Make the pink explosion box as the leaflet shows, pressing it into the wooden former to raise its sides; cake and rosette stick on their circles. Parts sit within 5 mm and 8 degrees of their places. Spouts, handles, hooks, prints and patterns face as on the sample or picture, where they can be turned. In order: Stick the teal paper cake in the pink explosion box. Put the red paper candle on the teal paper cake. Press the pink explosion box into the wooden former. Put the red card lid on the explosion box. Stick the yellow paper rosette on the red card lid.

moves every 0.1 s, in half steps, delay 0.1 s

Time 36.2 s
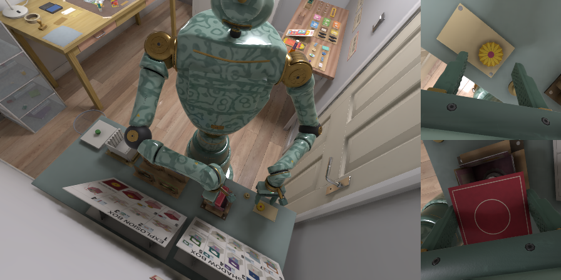C559 R530716311525597500454511412087e452658344 L584731308499595469400500504060e633680379

hold
hold
R507500496
R516500490500498500500
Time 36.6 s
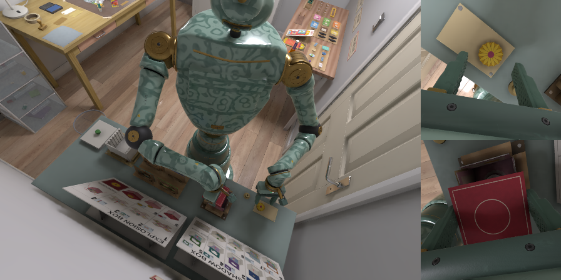C559 R531716311525597499454511412087e453658345 L584731308499595469400500504060e633680379

R525500484
R529502482
R524502487
R516502490
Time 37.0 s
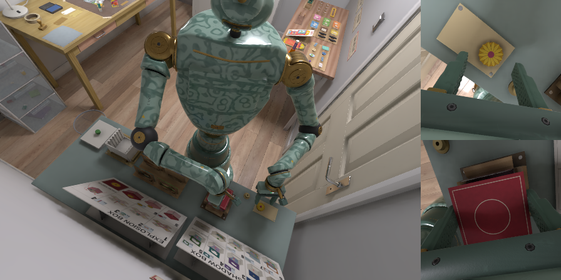C559 R536717308525597500455512411087e459657343 L584731308499595469400500504060e633680379

R509506494
R504510499
R500512502
R498510502
